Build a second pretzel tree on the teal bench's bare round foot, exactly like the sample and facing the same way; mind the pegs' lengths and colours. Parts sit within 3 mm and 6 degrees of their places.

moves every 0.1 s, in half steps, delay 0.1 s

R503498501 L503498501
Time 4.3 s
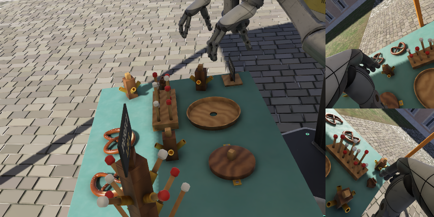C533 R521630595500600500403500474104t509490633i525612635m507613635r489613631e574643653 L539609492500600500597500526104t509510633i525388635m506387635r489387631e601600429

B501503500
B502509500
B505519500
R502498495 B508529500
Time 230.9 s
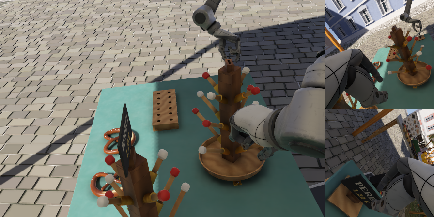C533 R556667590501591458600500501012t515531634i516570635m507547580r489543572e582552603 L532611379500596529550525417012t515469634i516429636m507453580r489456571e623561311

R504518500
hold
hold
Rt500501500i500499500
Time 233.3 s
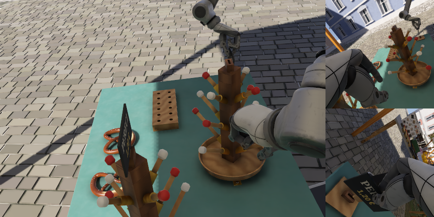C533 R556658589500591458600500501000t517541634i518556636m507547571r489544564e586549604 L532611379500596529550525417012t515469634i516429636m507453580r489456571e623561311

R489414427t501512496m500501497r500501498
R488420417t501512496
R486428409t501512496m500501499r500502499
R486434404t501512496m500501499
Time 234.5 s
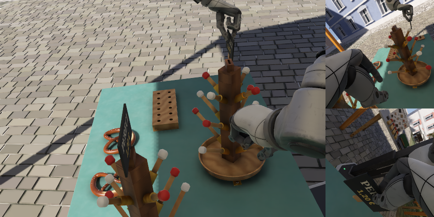C533 R547618537500591459600500501000t517541634i518556636m507549568r489547560e583541601 L532611379500596529550525417012t515469634i516429636m507453580r489456571e623561311

R485442401t500512496
R485442401t500512496
R485442401t500512496i502488495
R485442401t500512496
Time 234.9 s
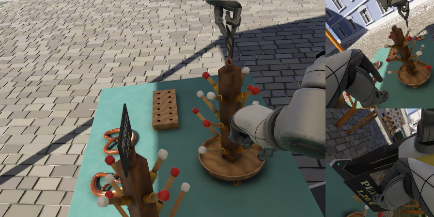C533 R542605513501591459600500501000t517541634i518556636m507549568r489547560e571539594 L532611379500596529550525417012t515469634i516429636m507453580r489456571e623561311

R486442402t500513496
R486442402t500513496
R486442402t500513496e441480433
R486442402t500512496
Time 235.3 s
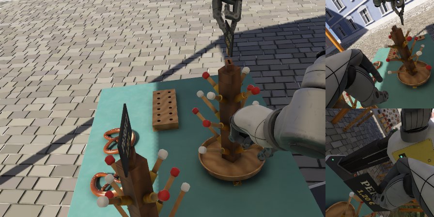C533 R539594496501591459600500501000t517541634i518556635m507549568r489547560e558537583 L532611379500596529550525417012t515469634i516429636m507453580r489456571e623561311

R486444402t500512495
R486446402t500512495
R486450404t500512496
R485454405t500512496e457482416
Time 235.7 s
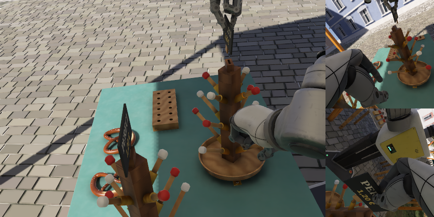C533 R535582473501591459600500501000t517541634i518556635m507549568r489547560e547532567 L532611378500596529550525417012t515469634i516429636m507453580r489456571e623561311

R485468410t500512496e462484418
R487484419t500513496e468492425
R493506450t500513496
R497520481t500513496
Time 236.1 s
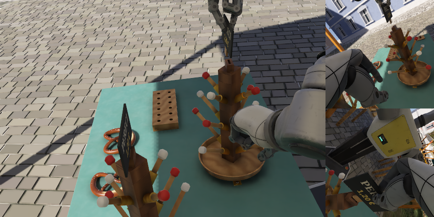C533 R532576454501591459600500501000t517541634i518556635m507549568r489547560e539529551 L532612378500596530550525417012t515469634i516429636m507453580r489456571e623561311

R500518500t500512496
Rt500512496
Rt500512496
Rt500512496
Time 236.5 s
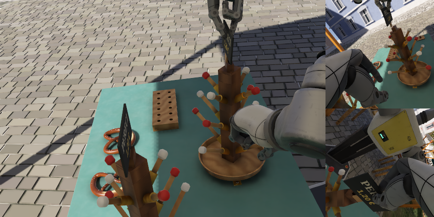C533 R531579453501591458600500501000t517541634i518556635m507549568r489547560e538530549 L532611379500596529550525417012t515469634i516429636m507453580r489456571e623561311

Rt500512496
Rt500512496
R503500505t500512496
R504500507t500512496
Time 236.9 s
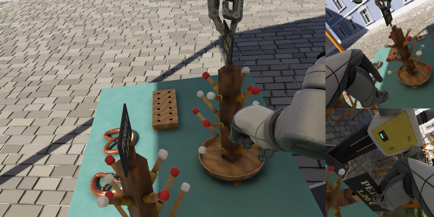C533 R531579453500591458600500501000t517541634i518556635m507549568r489547560e538530549 L532611378500596530550526417012t515469634i516429636m507453580r489456571e623561311

Rt500513496
Rt500513496
R501498502t500513496
Rt500512495
R501498502499500498500t500512495
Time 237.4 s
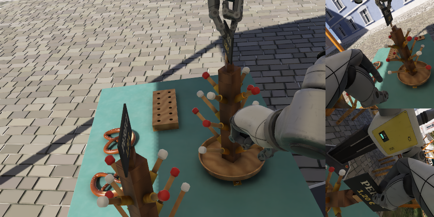C533 R532579454500591458600500501000t517542634i518557635m507549568r489547560e538530549 L532611378500596530550525417012t515469634i516429636m507453580r489456571e623561311

R501498502498500492500t500512495
R501500502498498487500t500512496
R501500502501498488500t500512496
R503500501500500491500t500512496
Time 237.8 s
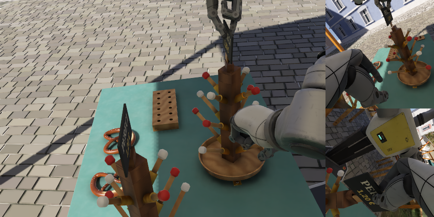C533 R531579454505590457600495501000t517541634i518556635m507549568r489547560e537532549 L532611378500596530550525417012t515469634i516429636m507453580r489456571e623561311

R503498501500500496500t500513496
Rt500513496
Rt500513496
Rt499512496
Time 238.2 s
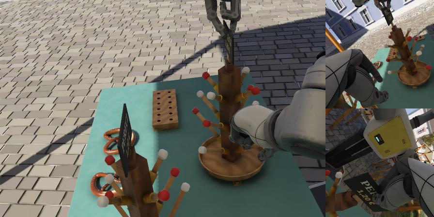C533 R532579453509590458600491502000t517541634i518556635m507549568r489547560e536533548 L532611378500596530550525417012t515469634i516429636m507453580r489456571e623561311

Rt499512496
R504500503t499512496
R504502505t499513496
R504504505t499513496
R502506504t499513496
R501508502t499512495
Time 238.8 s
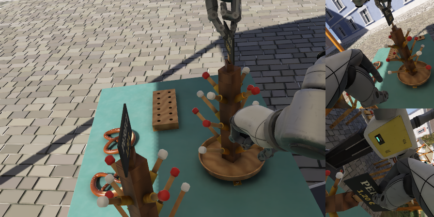C533 R532580454509590458600491502000t517542634i518556635m507549568r489547560e536533548 L532611378500596530550526417012t515469634i516429636m507453580r489456571e623561311

R501508502t499512495
R503508501t499512495
Rt499513496
R504502503t499513496
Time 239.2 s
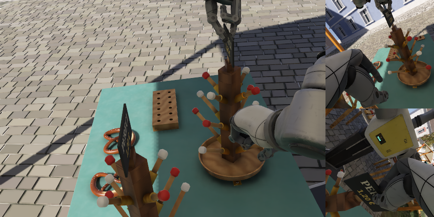C533 R532582454509590458600491502000t517541634i518556635m507549568r489547560e536534548 L532611378500596530550525417012t515469634i516429636m507453580r489456571e623561311

Rt499513496
Rt499513496
Rt499513496
R501502502t499513495
R501512502t499513495
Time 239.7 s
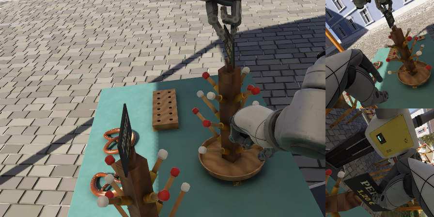C533 R532583454509590458600491502000t517542634i518557635m507549568r489547560e536534548 L532611378500596530550525417012t515469634i516429636m507453580r489456571e623561311

R501516502t499512495
R501512502t499512496
R504506503t499506498i501494498
R504502503t500501500i500501500
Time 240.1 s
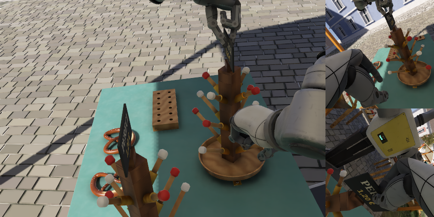C533 R532585454509590458600491502000t517541634i518557635m507549568r489547560e536536548 L532611378500596530550525417012t515469634i516429636m507453580r489456571e623561311

Rt500499500
hold
Rt500499500i500501500
Rt500499500
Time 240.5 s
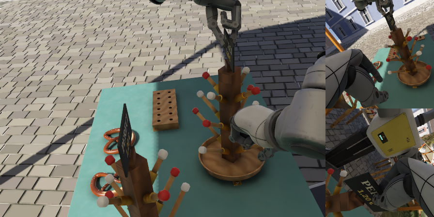C533 R532586454509590458600491502000t517540634i518558636m507549568r489547560e536536548 L532611378500596530550525417012t515469634i516429636m507453580r489456571e623561311

Rt499495500i499505500m500500501
Rt499492500i499510500m500500502r500498505
Rt499492500i499511500m500498507r500497507
Rm500499505r500497507
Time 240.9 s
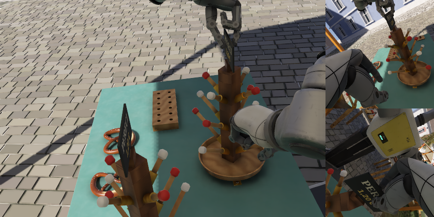C533 R532586454509590458600491502007t516534634i517565635m507549569r489545563e536536548 L532611378500596530550526417012t515469634i516429636m507453580r489456571e623561311

Rt500498500m500499507r500499506
Rm499500506
R503490501m499500505
R503472501r500500501
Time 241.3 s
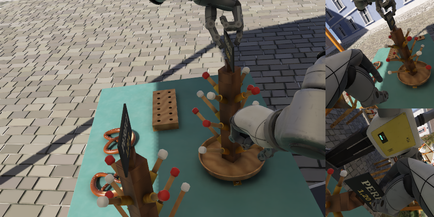C533 R532586454509590458600491502012t515530634i517571636m507547578r489543571e536536548 L532611378500596530550525417012t515469634i516429636m507453580r489456571e623561311

R503456514t499497500i499503500
R502448535t499493500i500506500m500500501
R500456564t499491500i500509500e525480541
R501472593t499490500i500510500e533490562
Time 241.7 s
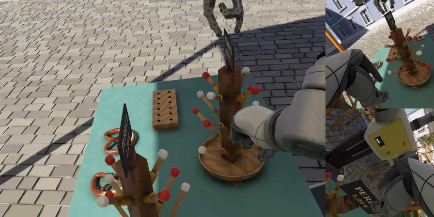C533 R532578457509590458600491502017t515527634i516574636m506547580r489543571e538533551 L532612378500595530550526417012t515469634i516429636m507453580r489456571e623561311

R501488611e539500575
R498500614e540508572
R499502607t500499500e541508565
R499504598e538508555
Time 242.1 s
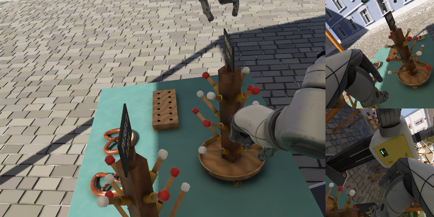C533 R531575480508590457600491502031t513518634i516584636m506547580r489543571e546531566 L532611379500596530550526417012t515469634i516429636m507453580r489456571e623561311

R500504578e529508541
R502504555e519504524
R502502530
R502502513
